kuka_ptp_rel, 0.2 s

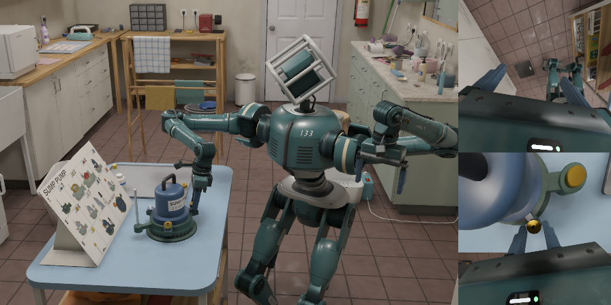R joints 95 55 -96 123 -99 92 -65, 400 -229 82, 13 -15 -98, -72 -69 1, 33. L joints 168 71 -136 103 118 -115 29, 331 402 318, 0 0 -100, 0 -100 0, 110. Torso joints 329. Base. Camera 1560 784 924, -74 -55 -39, -59 80 0

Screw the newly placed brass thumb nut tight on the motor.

R: PTP_REL {A1 1.95, A2 4.12, A3 -1.57, A4 2.43, A5 -0.22, A6 -5.57, A7 -25.88}
R: GRIP(42.0)
L: PTP_REL {A1 0.06, A2 -0.30, A3 0.13, A4 -0.39, A5 0.22, A6 -0.20, A7 -0.12}
SET_torso({t1 -2.6})
